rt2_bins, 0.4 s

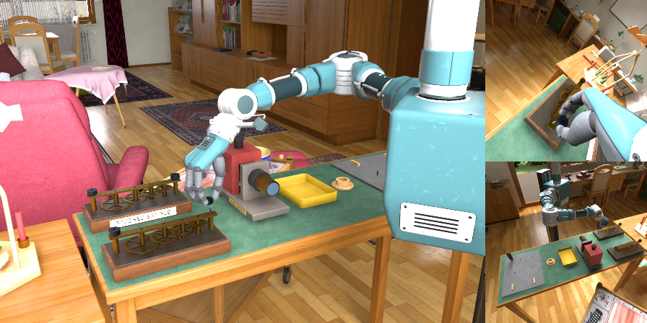R 515 -44 115, -1 2 -100, 41 91 1, 18, tips 16 27 124, 24 60 125, 6 61 125, -10 42 56, -22 42 51. Base. Camera 7 810 553, 41 -85 -34, -90 -44 -1

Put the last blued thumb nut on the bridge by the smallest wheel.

0 127 128 126 128 128 128 248 128 128 128 128 128 128 128 128 128 128 128 128 128 128 128 128 128 128
